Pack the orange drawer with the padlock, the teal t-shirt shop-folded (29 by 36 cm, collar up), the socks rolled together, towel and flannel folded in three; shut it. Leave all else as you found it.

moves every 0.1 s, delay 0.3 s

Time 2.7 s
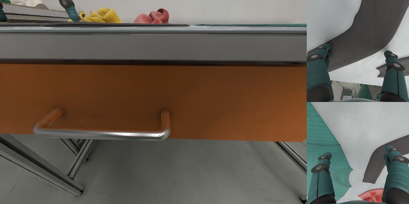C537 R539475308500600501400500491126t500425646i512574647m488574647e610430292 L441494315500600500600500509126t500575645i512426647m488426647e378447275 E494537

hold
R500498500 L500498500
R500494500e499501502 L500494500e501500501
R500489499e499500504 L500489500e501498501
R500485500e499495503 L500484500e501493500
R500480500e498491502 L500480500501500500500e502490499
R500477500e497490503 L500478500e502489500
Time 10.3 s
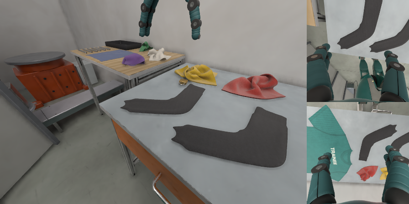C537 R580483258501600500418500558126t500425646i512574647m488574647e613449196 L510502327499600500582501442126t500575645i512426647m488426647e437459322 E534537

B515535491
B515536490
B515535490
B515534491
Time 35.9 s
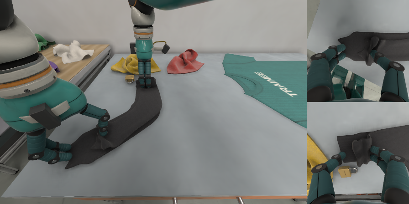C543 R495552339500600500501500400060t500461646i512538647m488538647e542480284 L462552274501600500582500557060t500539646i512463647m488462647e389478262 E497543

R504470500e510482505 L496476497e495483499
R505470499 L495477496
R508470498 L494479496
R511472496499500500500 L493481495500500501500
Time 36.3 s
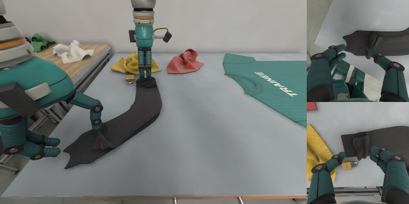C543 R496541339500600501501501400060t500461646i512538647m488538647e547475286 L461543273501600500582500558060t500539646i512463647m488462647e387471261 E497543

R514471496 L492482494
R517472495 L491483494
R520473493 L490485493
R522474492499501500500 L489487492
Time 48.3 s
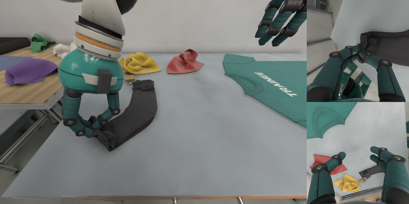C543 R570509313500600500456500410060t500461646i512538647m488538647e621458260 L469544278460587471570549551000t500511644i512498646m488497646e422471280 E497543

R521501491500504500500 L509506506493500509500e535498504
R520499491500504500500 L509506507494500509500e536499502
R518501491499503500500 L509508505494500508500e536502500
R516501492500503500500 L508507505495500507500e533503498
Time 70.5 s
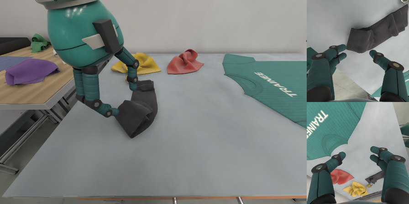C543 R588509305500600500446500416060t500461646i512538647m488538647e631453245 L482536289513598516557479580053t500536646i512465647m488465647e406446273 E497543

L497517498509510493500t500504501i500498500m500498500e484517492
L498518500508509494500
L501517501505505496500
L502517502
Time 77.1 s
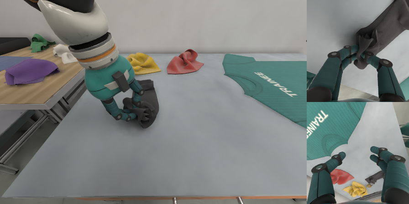C543 R588509305500600500446500416060t500461646i512538647m488538647e631453245 L486549293512599511568484572001t500513645i512494647m488495647e415453278 E497543

L505495507492492506500
L504496507491492506500
L504496507491493506500
L504497508492493506500
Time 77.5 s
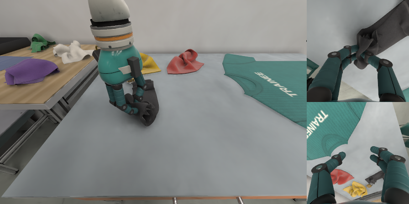C543 R588509305500600500446500416060t500461646i512538647m488538647e631453245 L487547296501600500560500580001t500513645i512494647m488495647e422452280 E497543

L504498508492493506500
L504498508491492505500
L504499508491492505500
L504500508492492505500
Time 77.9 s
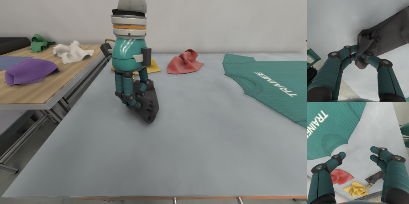C543 R588509305500600500446500416060t500461646i512538647m488538647e631453245 L488545299493599486550515585001t500512645i512494647m488495647e430454282 E497543

L503501509492492504500
L502501510492491503500
L502502510492491502500
L502503510492491502500
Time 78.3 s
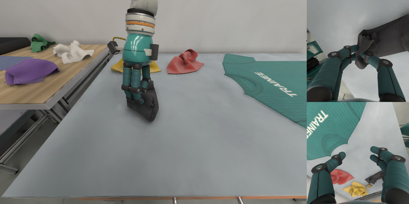C543 R588509305500600500446500416060t500461646i512538647m488538647e631453245 L490545302489595472538530588000t500512645i512494647m488495647e437459283 E497543

L502503510492491503500
L502503510493491503500
L502504509493492502500
L501504507495494501500
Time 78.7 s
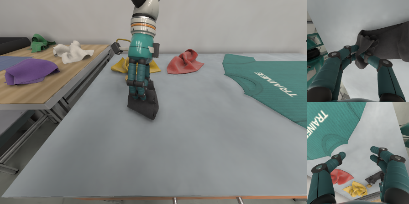C543 R588509305500600500446500416060t500461646i512538647m488538647e631453245 L491546306490591459524542588000t500512645i512494647m488495647e445465283 E497543

L501503505496496501500
L500501503498498501500
hold
hold
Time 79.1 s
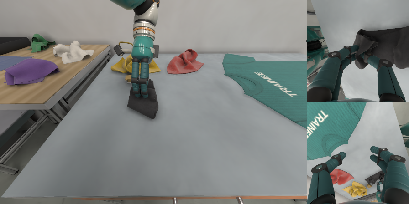C543 R588509305500600500446500416060t500461646i512538647m488538647e631453245 L492547309493587451514550585000t500512645i512494647m488495647e453471281 E497543

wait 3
L500501501501499500500
L500502503502498500500
L500503505502497500500
L499504506503496500500
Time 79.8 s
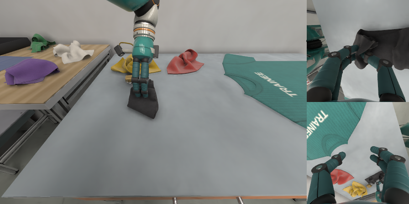C543 R588509305500600500446500416060t500461646i512538647m488538647e631453245 L492547309493587451514550586000t500512645i512494647m488495647e453472281 E497543

L499505507503495500500
L499506508504495500500
L500506507504495500500
L500505507503495500500
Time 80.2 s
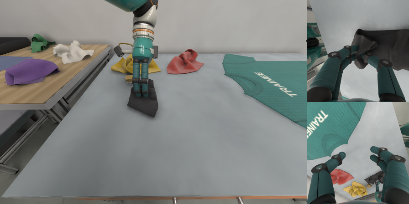C543 R588509305500600500446500416060t500461646i512538647m488538647e631453245 L491548312495589454509546588000t500512645i512494647m488495647e452472282 E497543

L500504505502497500500
L500503503502498500500
L500502502
hold
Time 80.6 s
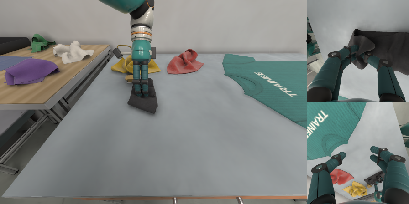C543 R588509305500600500446500416060t500461646i512538647m488538647e631453245 L491551315498591458503542591000t500512645i512494647m488495647e452473281 E497543

hold
Lt500475486m500522488
L500500501t500483492i500512493m500512493
Lt500500498i500494498m500494498
L500499501t500513501i500482500m500482500
L500499501t500516501i500481500m500480500
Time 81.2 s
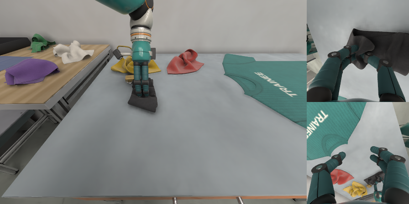C543 R588509305500600500446500416060t500461646i512538647m488538647e631453245 L491551316499591459502541591000t500512645i512494647m488495647e451473282 E497543

L500499501t500516501i500483500m500482500
L500499501t500509501i500493500m500492500
L500499501t500501500m500498500
L500499501i500501500m500501500
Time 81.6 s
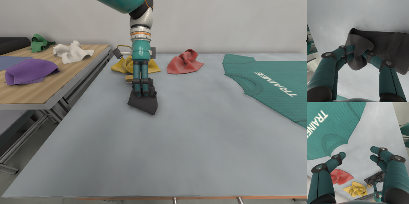C543 R588509305500600500446500416060t500461646i512538647m488538647e631453245 L491551316499591459502541591028t500523645i512478647m488478647e452473282 E497543

L500499501t500490497i500507498m500507498
Lt500483494i500513496m500513496
L500499500t500483494i500514496m500514496
Lt500491498i500508499m500508499
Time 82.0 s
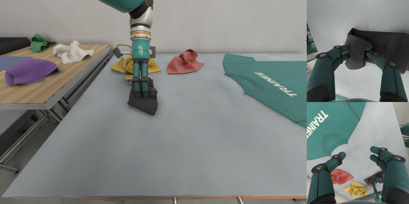C543 R588509305500600500446500416060t500461646i512538647m488538647e631453245 L491550316499591459502541591036t500527645i512474646m488474646e452472281 E497543

L500500501t500500502i500502501m500502501
Lt500503503i500500502m500499502
Lt500503502i500500501
Lt500502502i500499501
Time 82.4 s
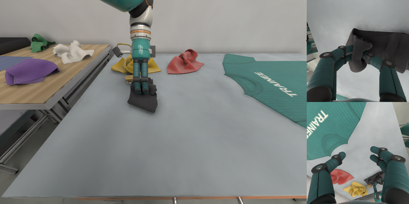C543 R588509305500600500446500416060t500461646i512538647m488538647e631453245 L491550317499591459502541591011t500513641i512485644m488485644e452472281 E497543

Lm500500501
Lt500502501
hold
L500497501501500500500t500504501i500496501m500497501
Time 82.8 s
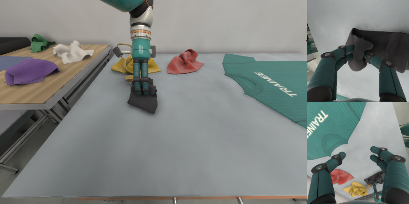C543 R588509305500600500446500416060t500461646i512538647m488538647e631453245 L491550317499591459502541591016t500517644i512484646m488484646e453473281 E497543

L500493502503500500500t500514502i500486502m500486502
L501488503506501500500t500524501i500476501m500476501
L500483503508502500500t500524500i500476500m500476500
L500481502510503499500m500483499
L500483500511503499500
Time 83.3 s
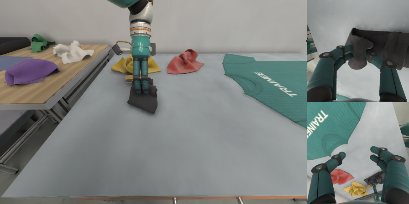C543 R588509305500600500446500416060t500461646i512538647m488538647e631453245 L491547318499593464503536593040t500529646i512473647m488473648e449469282 E497543

L500485496510503499500
L500486494510503499500
L499486492511504499500i500499500
L498487489511504499500
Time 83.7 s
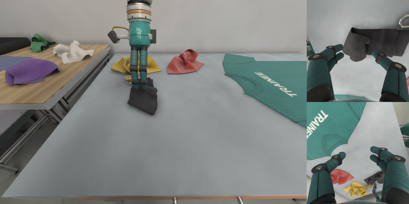C543 R588509305500600500446500416060t500461646i512538647m488538647e631453245 L491540318498598479507521597071t500545645i512457647m488456647e440458283 E497543

L498489485510504498500
L498491483510504498500
L498493481510504499500e488477494
L498495480509503499500
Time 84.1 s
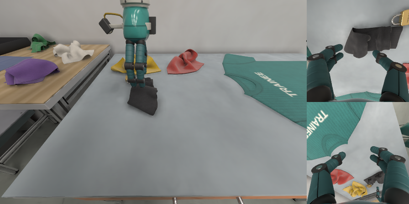C543 R588509305500600500446500416060t500461646i512538647m488538647e631453245 L491535314500600495514505599072t500545645i512456647m488456647e431447281 E497543

L498496482507502499500
L498498486505502499500
L499499492503502500500
hold
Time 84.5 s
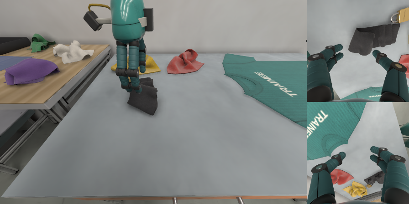C543 R588509305500600500446500416060t500461646i512538647m488538647e631453245 L490532306502600509519491598072t500545645i512456647m488456647e426439279 E497543

L500500499
hold
Lt500499500i500501500m500501500
L500503500501500500500t500491500i500509500m500509500
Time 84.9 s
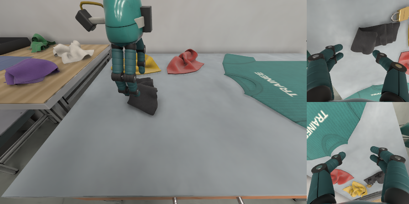C543 R588509305500600500446500416060t500461646i512538647m488538647e631453245 L490532303502599512520488597072t500545645i512456647m488456647e425437278 E497543

L500506500503502499500t500488500i500512500m500512500
L500510500506504498500t500489500i500511500m500512500
L500514500509506497500t500492499i500506499m500506499
L500518500511508497500t500497500i500503500m500503500
L500519501512508496500t500491498i500507499m500507499
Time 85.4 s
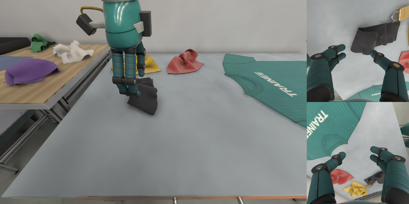C543 R588509305500600500446500416060t500461646i512538647m488538647e631453245 L490534304504599516523483596052t500535646i512466647m488466647e424438278 E497543

L500520501511508496500t500500501i500501500m500501500
L501521501511508496500
L502520502508506497500t500504501e498518502
L502518504504503499500e503514503
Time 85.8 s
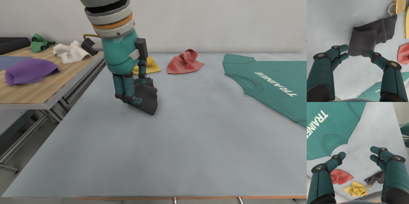C543 R588509305500600500446500416060t500461646i512538647m488538647e631453245 L490542304513594531533466588040t500528645i512471646m488471646e422443279 E497543

L502515505
L501513503
L501506502
hold
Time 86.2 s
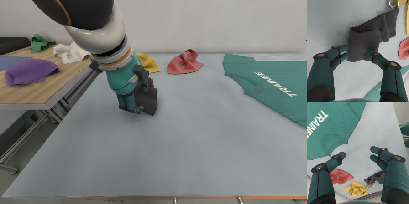C543 R588509305500600500446500416060t500461646i512538647m488538647e631453245 L491551306517591537537459583045t500532646i512470646m488470646e423450280 E497543

hold
hold
hold
L500501500
L500502501
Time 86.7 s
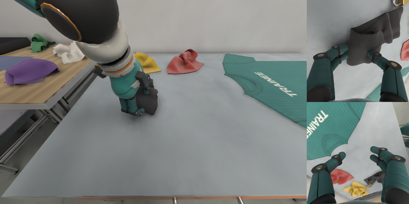C543 R588509305500600500446500416060t500461646i512538647m488538647e631453245 L491552306517591537537459583045t500532646i512470646m488470646e423452280 E497543

L500503501
L500503500
L500503500
L500503500
L500503500
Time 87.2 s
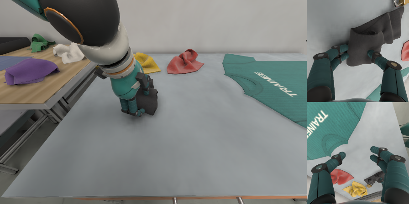C543 R588509305500600500446500416060t500461646i512538647m488538647e631453245 L491553306517591537537459583045t500532646i512470646m488470646e423452281 E497543

L500503501
L500500500
Li500499501
hold
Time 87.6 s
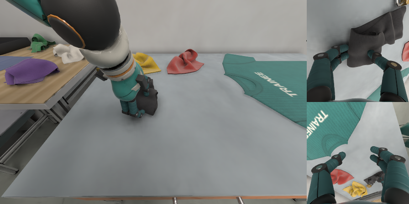C543 R588509305500600500446500416060t500461646i512538647m488538647e631453245 L491554306517591537537459583045t500532646i512470646m488470646e423453281 E497543

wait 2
Li500499500
L500501501t500495500i500505500m500505500
hold
L500501502t500495500
L501501502t500495500i500505500m500504500
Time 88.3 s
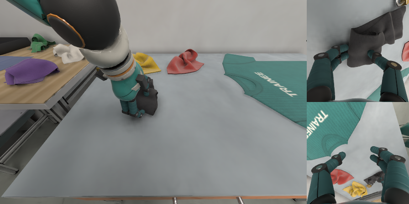C543 R588509305500600500446500416060t500461646i512538647m488538647e631453245 L491554306517591537537459583044t500531646i512470647m488470646e423453281 E497543

L501502502t500495500i500505500m500504500
Lt500494500i500505500m500504500
L500501501t500494500i500505500m500504500
L501502502t500494500i500505500m500504500
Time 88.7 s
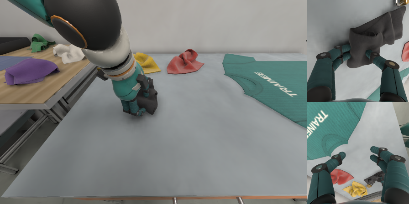C543 R588509305500600500446500416060t500461646i512538647m488538647e631453245 L492554307517591537538459583033t500526646i512476647m488476646e423454281 E497543

Lt500494499i500505500m500504500
L500502501t500493499i500505500m500504500
L500502502i500505500m500504500
L500502502t500494499i500506499m500504500
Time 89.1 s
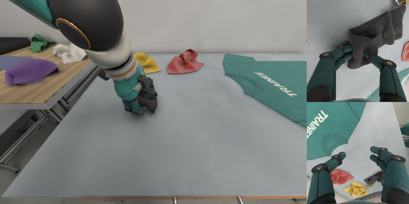C543 R588509305500600500446500416060t500461646i512538647m488538647e631453245 L492555308517591537538459583023t500521646i512482647m488480646e424454281 E497543

L500502501t500500499i500506499m500505500
L500503502i500506499m500505500
L500503502i500506500m500505500
Li500505500m500505500
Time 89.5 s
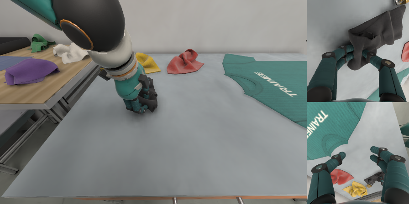C543 R588509305500600500446500416060t500461646i512538647m488538647e631453245 L492555308517591538538459583017t500519646i512485647m488484647e424454281 E497543

Lt500500501i500506500m500505500
Li500507499m500506500
Li500507499m500506500
Lt500499499i500507499m500506499
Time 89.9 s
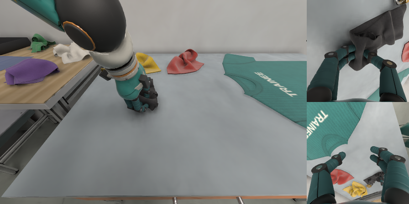C543 R588509305500600500446500416060t500461646i512538647m488538647e631453245 L492555309517591537538459583015t500521646i512489647m488488647e424455281 E497543

Li500507499m500507499
Li500507499m500507499
hold
Lt500490497i500507496m500506497
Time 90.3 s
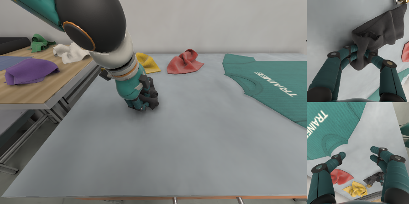C543 R588509305500600500446500416060t500461646i512538647m488538647e631453245 L492555309517591538538459583013t500524646i512494648m488494647e424455281 E497543

Lt500479492i500514492m500513493
Lt500470487i500521488m500519489
Lt500472487i500520488m500518489
hold
hold
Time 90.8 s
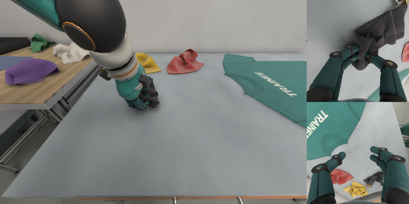C543 R588509305500600500446500416060t500461646i512538647m488538647e631453245 L493555309517591538538459583004t500520645i512499646m488499645e424455281 E497543

Lm500517490
L499502499
L499501496499499500500
L500500492499498500500
L500499488498497501500
L501498484498497501500
L501497482498496501500
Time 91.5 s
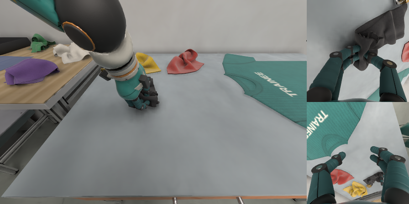C543 R588509305500600500446500416060t500461646i512538647m488538647e631453245 L493555307517591538536459584004t500520645i512499646m488500645e424455281 E497543

L500498481498496501500e504497501
L500499480497497501500
L500499478497497501500
L501499479497497501500
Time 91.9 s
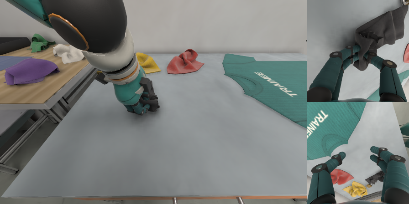C543 R588509305500600500446500416060t500461646i512538647m488538647e631453245 L493554300513592536532462587004t500520645i512499646m488500645e425454281 E497543

L501499483496498501500
L500499489494498502500
L500497496492497502500
L501494501490496503500e506487500
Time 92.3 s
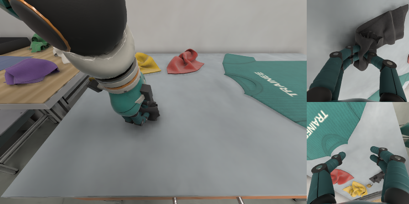C543 R588509305500600500446500416060t500461646i512538647m488538647e631453245 L493553292511594533529466589004t500520644i512499646m488500645e426454281 E497543

L501491504488497503500e507486499
L500490505488497503500
L500491506488496503500
L500492507487496503500
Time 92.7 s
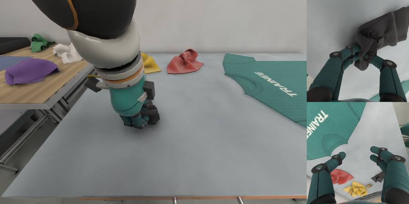C543 R588509305500600500446500416060t500461646i512538647m488538647e631453244 L493551290506598521526478594003t500519644i512499646m488500645e428450281 E497543

L501493507487497502500
L500494507487497502500
L500495507488496502500
L500496508488496502500
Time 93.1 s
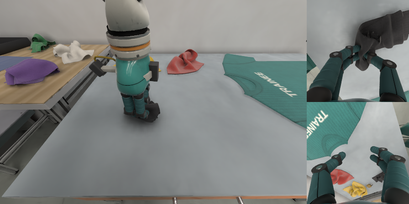C543 R588509305500600500446500416060t500461646i512538647m488538647e631453245 L493547293500600500521500598003t500519644i512499646m488500645e429450281 E497543

L499496509488497502500
L499497509487497502500
L499498510487496502500
L498499511488496502500
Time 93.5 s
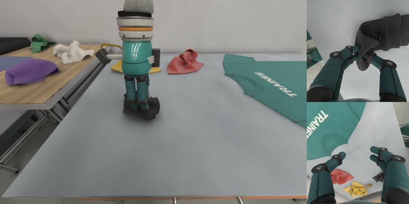C543 R588509305500600500446500416060t500461646i512538647m488538647e631453245 L492546296498599484515516597003t500519644i512499646m488500645e431454282 E497543

L498500512488496501500
L498502512488495501500
L498503513489495501500
L498505514490496500500
